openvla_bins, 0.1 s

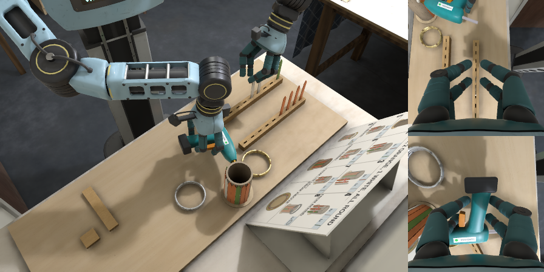R -4 12 837, -11 57 82, -35 -79 50, 29, tips 18 -17 131, 19 28 131, -19 25 131, -19 -37 131. L 128 -163 886, -39 78 49, -65 -61 45, 13, tips 19 15 131, 19 -15 131, -19 -15 131, -19 15 131. Base. Camera 777, -3 -57 -82

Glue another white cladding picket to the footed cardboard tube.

128 132 134 128 128 128 32 128 128 128 128 129 129 128 129 129 128 127 129 128 129 130 128 128 128 31 128 128 128 128 128 128 128 128 128 128 128 128 128 128 128
